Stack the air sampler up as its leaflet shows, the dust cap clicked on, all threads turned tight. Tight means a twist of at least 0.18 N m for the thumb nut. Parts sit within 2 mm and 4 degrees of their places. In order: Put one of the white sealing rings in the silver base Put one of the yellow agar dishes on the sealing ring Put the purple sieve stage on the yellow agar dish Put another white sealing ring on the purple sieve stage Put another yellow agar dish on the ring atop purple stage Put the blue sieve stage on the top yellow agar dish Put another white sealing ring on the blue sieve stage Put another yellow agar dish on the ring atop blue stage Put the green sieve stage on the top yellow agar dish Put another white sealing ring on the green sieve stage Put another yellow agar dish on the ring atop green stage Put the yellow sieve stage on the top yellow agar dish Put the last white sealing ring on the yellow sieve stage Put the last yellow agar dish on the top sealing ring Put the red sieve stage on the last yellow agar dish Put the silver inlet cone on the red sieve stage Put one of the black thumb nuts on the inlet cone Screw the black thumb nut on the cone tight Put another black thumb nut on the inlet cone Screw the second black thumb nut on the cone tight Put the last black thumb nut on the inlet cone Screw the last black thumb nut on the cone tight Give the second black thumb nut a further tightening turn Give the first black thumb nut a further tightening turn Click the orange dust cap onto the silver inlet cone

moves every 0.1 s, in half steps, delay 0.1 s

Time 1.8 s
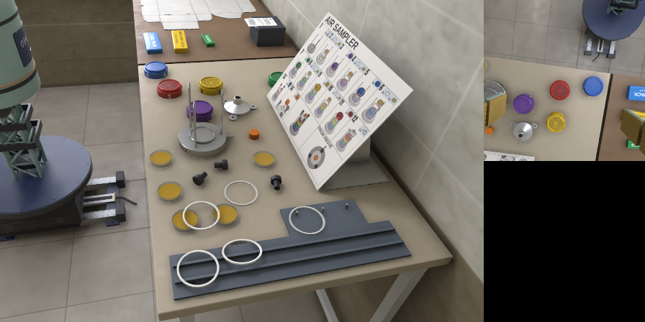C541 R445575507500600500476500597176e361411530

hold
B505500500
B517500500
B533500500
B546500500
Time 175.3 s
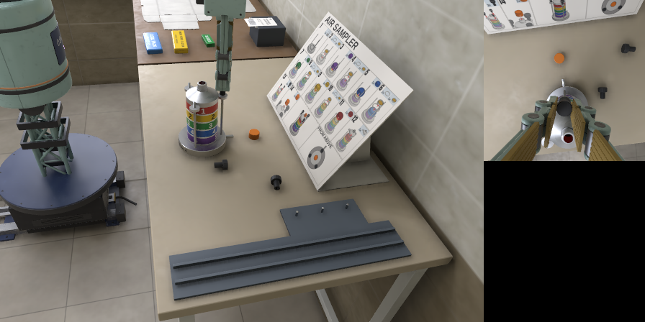C541 R495606448500600500491500400025e419444495

R500500500500530500500
hold
hold
R500500500500500500510
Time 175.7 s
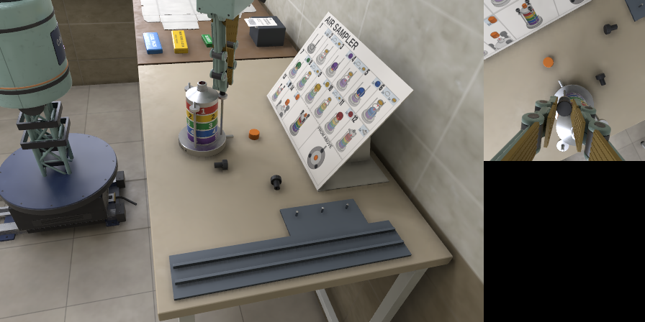C541 R495606448500600500463500407025e419444495

R500500500500500500507
hold
hold
hold
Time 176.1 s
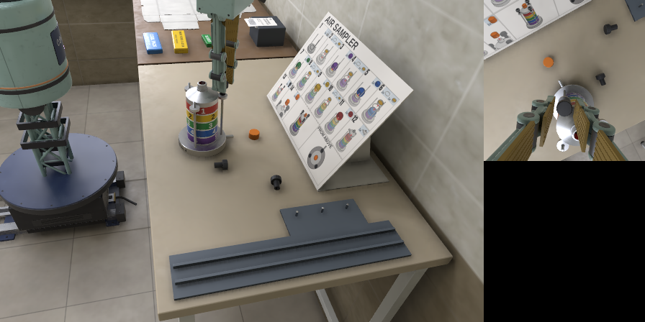C541 R495606448500600500463500407032e419444495

hold
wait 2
R500500500500466500500
R500500500500434500500
R500500500500418500500
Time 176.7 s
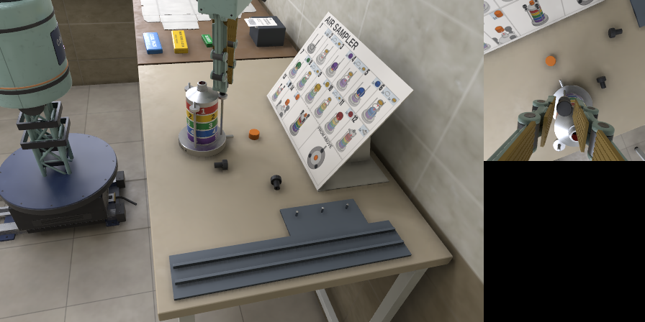C541 R495606448500600500478500402032e419444495

R500500500500416500500
R500500500500416500500
R500500500500416500500
R500500500500416500500
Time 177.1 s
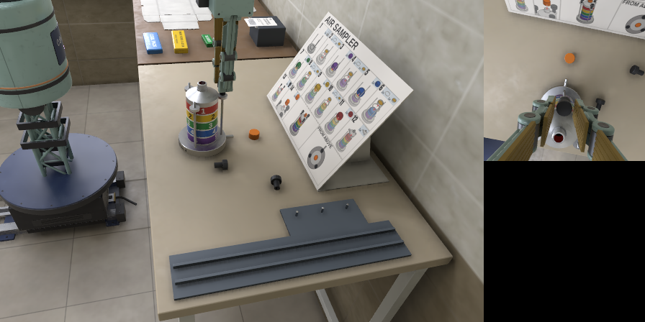C541 R495606448500600500537500407032e419444495

R500500500500416500500
R500500500500416500500
R500500500500416500500
R500500500500416500500
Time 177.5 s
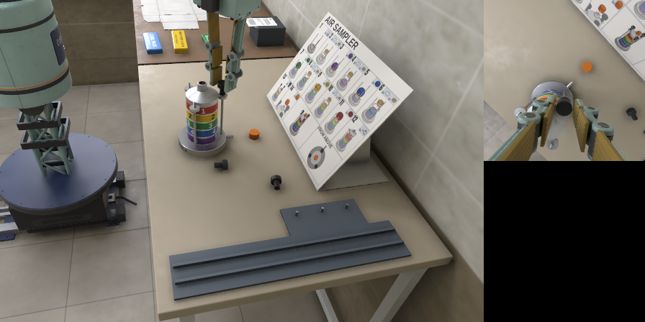C541 R495606448500600500587500451032e419444495

R500500500500416500500
R500500500500416500500
R500500500500416500500
R500500500500418500500
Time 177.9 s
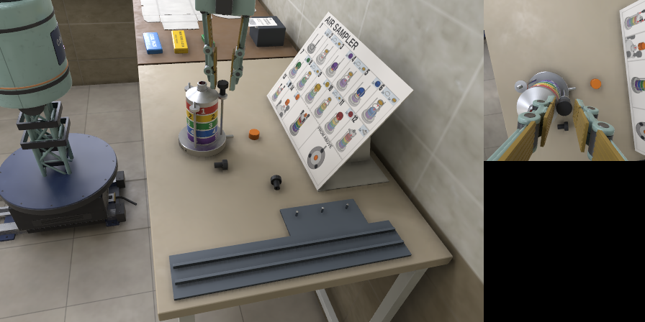C541 R495606448500600500600500502032e419444495

R500500500500418500500
R500500500500416500500
R500500500500416500500
R500500500500416500500
